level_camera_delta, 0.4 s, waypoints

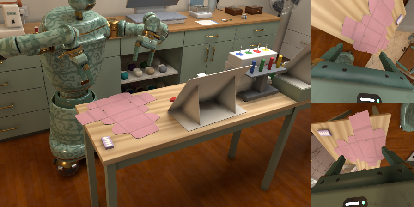R -280 564 1117, 32 95 -1, -53 18 83, 110. L -40 559 1339, -19 88 -44, -60 -46 -65, 110. Base. Camera 1515, 3 52 85, 100 -5 0

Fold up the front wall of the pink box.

R500500501500500500500 L500500501 B504475519
